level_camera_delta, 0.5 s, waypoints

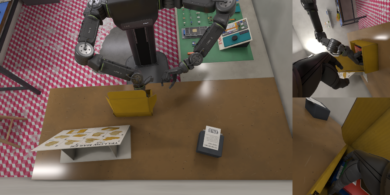R -107 1061 392, 12 99 0, 7 -1 -100, 55, tips 13 -7 104, 13 82 105, 5 38 53, -8 35 48, -18 35 43. L 13 912 437, -36 46 -82, 93 20 -30, 18, tips 13 -18 104, 13 -61 105, 5 -36 62, -9 -34 55, -18 -33 49. Base. Camera 1089, -10 92 38, 99 11 0

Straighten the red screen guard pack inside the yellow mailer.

R497501500500500500501t500499500i500502500m500499500r500499501l500499501 L500500500500500500501t499500500i500500500m500499500r500500500l500500500
